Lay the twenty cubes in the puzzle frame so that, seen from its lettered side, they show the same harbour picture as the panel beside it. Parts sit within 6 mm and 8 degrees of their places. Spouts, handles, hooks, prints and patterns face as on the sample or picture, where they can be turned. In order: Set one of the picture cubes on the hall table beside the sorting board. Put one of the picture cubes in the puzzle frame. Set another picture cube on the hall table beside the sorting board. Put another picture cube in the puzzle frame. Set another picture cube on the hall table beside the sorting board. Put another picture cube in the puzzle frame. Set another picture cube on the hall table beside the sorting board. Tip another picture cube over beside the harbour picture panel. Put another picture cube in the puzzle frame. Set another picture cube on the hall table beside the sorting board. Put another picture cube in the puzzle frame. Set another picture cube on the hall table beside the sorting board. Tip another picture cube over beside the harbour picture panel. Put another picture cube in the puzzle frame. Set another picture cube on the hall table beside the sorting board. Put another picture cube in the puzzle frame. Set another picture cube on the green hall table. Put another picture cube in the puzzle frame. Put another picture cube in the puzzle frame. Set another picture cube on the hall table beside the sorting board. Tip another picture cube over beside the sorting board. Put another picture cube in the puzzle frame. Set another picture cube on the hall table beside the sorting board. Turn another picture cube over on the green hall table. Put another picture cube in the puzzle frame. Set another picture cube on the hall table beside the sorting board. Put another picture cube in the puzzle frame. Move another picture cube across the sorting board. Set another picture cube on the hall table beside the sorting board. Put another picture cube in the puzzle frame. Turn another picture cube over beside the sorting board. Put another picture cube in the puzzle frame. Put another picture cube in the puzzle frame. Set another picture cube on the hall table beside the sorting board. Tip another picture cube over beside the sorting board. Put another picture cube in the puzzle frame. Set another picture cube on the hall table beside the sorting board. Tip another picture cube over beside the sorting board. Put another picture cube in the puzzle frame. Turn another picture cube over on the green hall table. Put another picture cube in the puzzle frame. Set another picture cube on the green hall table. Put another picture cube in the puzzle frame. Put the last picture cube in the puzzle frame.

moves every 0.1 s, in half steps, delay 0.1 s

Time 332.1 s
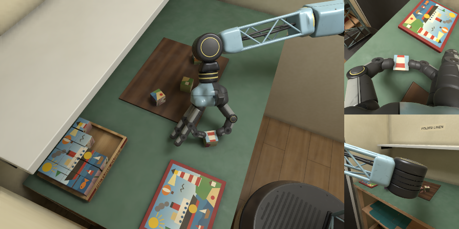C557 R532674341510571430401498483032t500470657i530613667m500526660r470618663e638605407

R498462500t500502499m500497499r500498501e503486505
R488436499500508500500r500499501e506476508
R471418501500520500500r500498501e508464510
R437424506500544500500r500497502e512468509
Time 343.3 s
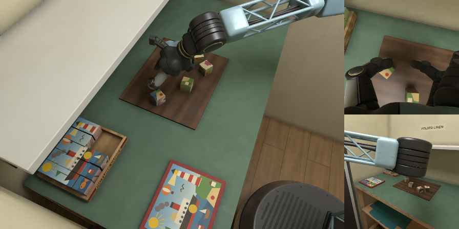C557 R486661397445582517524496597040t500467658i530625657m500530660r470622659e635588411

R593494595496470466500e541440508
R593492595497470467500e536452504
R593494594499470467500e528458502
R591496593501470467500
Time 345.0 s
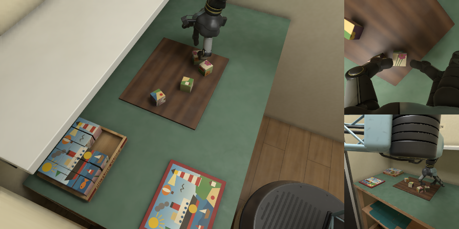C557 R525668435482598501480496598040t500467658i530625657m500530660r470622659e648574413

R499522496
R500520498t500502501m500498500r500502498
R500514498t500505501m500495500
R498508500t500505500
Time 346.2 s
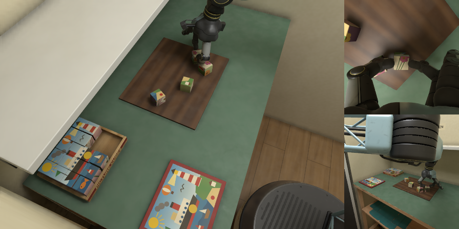C557 R524673434482598501481496598032t500471658i530616665m500526660r470615665e647576413

R502498500
R500496500
hold
R498486500e506498499
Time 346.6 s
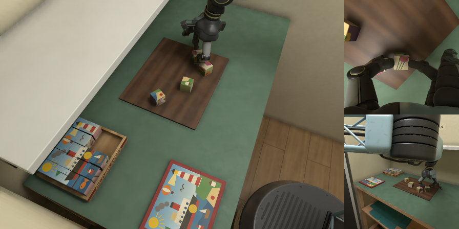C557 R524672434482598501481496598032t500471658i530612668m500526660r470613667e647575413

R500470500e508490500
R503444497500496500500e512472501
R506418493500486500500e514458501
R510422484500466500500
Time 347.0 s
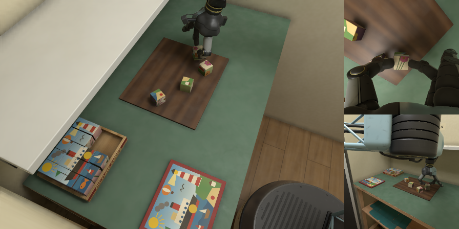C557 R525665434482598501480496598032t500471658i530612668m500526660r470613667e648573413

R518450473500442500500e518482500
R526490461500424498500e523508499
R524500458500416500500e516516502
R526500461500414500500e510512500
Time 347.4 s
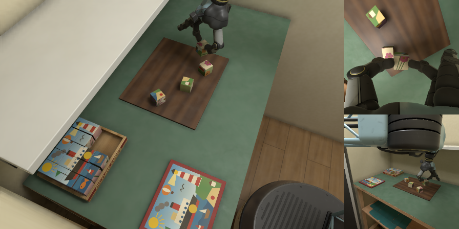C557 R528656428483598494442495581032t500471658i530612668m500526660r470613667e652569413

R526502459499414498500e506514499
R524502460500414498500e500514500
R522502458500414498500e498508500
R522502460499414498500e492500500
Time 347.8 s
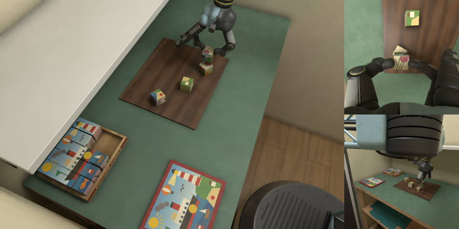C557 R533656420489598486406495534032t500471658i530612668m500526660r470613667e654571413

R520502459499416498500e485500501
R517502461499416498500e484506500
R513498462498416500500e482502500
R512500464499414498500e475496500
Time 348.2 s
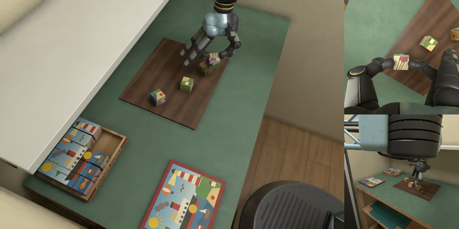C557 R538656412500598482403495475032t500471658i530612668m500526660r470613667e652572413

R509504463499414498500e473496500
R507504463499414498500e469494501
R506496464499416498500e471486501
R509502463499416496500e469492501
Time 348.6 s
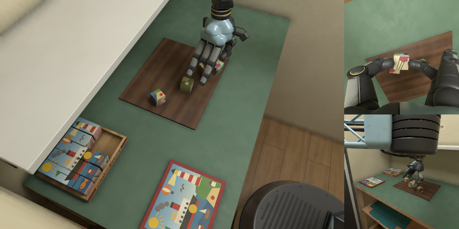C557 R540657404511598484434495425032t500471658i530612668m500526660r470613667e648571413

R507498463499416496500e471488500
R509502463499414496500e471490500
R507502463499414496500e471488500
R507502463501416494500e472484498
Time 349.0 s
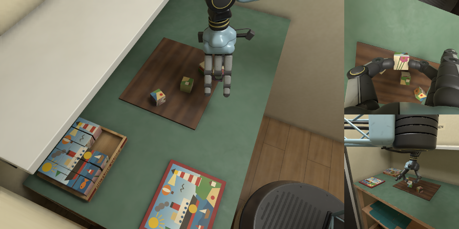C557 R542657397520598493488495401032t500471658i530612668m500526660r470613667e642569413

R507502463502416490500e468476497
R507500463505416489500e460474495
R502500464508416485500e454468493
R502500464510418484500e449462490
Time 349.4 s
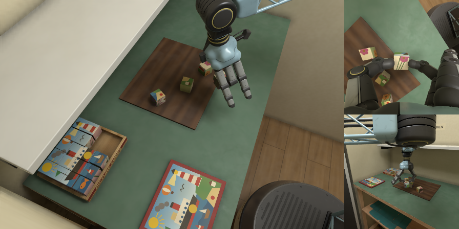C557 R543657390526596509545496411032t500471658i530612668m500526660r470613667e636565412

R503504462515418481500e445462489
R502502464521418482500e447458488
R504500464524418485500e452454487
R507504463525420489500e457456484
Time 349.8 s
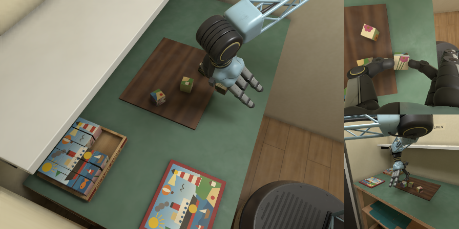C557 R544658384525590535586496450032t500471658i530612668m500526660r470613667e625558410

R507502463527420492500e466454486
R507520469524428495500e476474490
R506550475519442498500e477508495
R504570484510464500500e480528499
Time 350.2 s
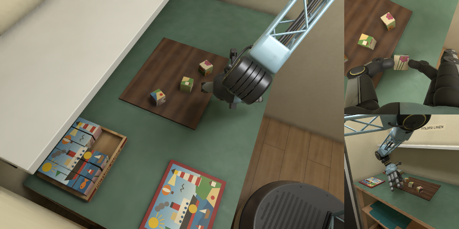C557 R545660378504581558600495500032t500471658i530612668m500526660r470613667e618550407

R502568492504484501500e482542500
R500548498502496500500e487534501
R502530500
R500512490
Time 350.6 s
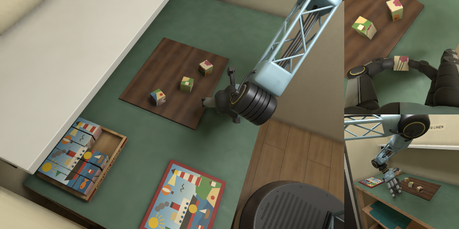C557 R545672376496579561599495512032t500471658i530612668m500526660r470613667e614557407

R502506472
R504506458e477520495
R506512458
R506518466
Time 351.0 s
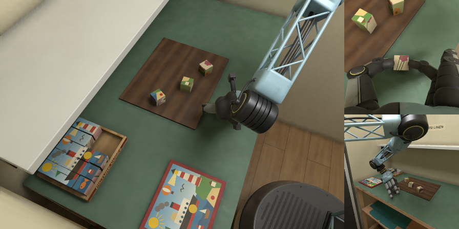C557 R545674371496579561599496512032t500471658i530612668m500526660r470613667e611559406

R502522472
R503522480
hold
R500504500
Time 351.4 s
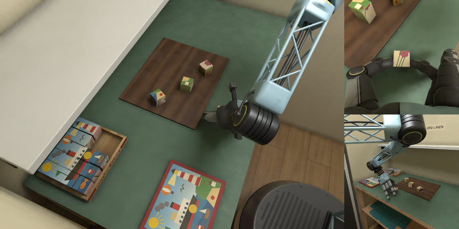C557 R546677366496579561599495512035t500469658i530612668m500528660r470613667e606563405

hold
hold
Rt500502500i500503498m500497499r500502499
Rt500499500i500501500m500499500r500501500
Rm500501500
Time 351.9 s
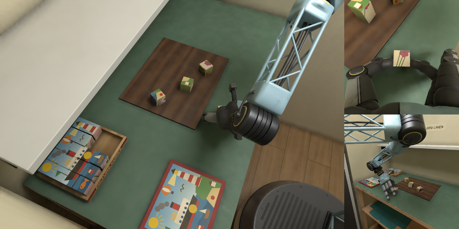C557 R546677366497579561599496512035t500469658i530612668m500528661r470613667e606563405

R500498500t500499500
R500482500t500499500i500498501m500501500e506492501
R500466502496500499500t500498500i500500501m500501500e523482507
R501462506476500497500t500497500m500502500
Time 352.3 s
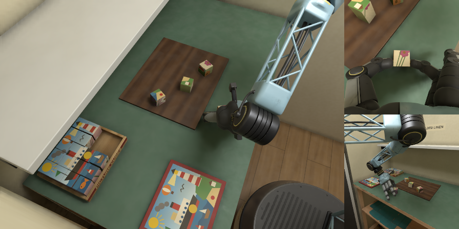C557 R546676366497579561599495512038t500468658i530612668m500530661r470613667e606563405

R501470513454500493500m500502500e612466530
R502478519438500492500t500499500i500505496r500506496e640478533
R499488522430500492500i500507495m500500499r500507494e642504527
R497494520432500492500t500501500i500506495e623522520
